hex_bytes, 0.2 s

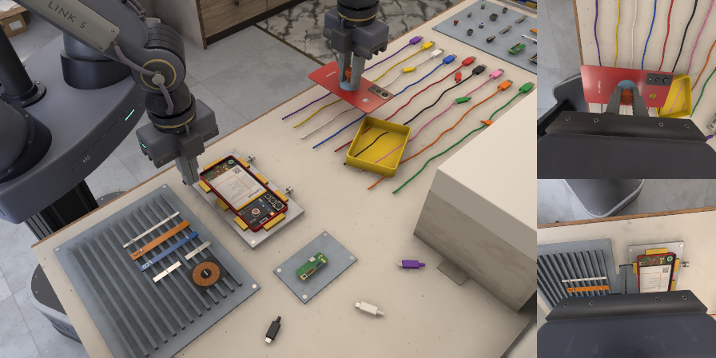R -154 524 480, 0 100 0, 77 0 64, 0. L 134 493 694, 0 100 0, 64 0 -77, 18. Camera 1372, -3 75 67, 100 5 0

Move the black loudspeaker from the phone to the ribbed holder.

7D7636822800800800FF77FC7FF7FD800800800FF3
